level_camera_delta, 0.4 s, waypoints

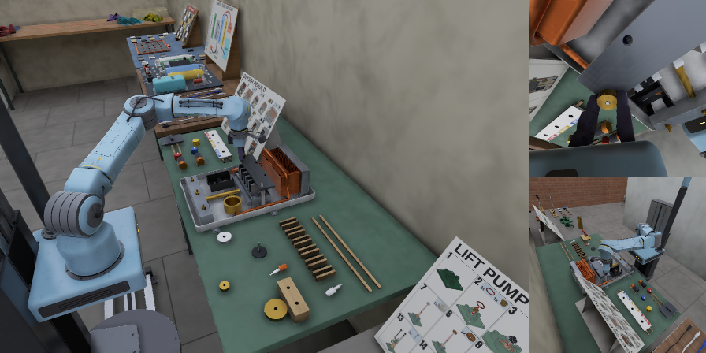R -110 670 1117, 1 100 0, -11 0 -99, 25. Base. Camera 772, -2 57 82, 100 3 0

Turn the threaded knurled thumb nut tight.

R500502499499511500475 B500500500
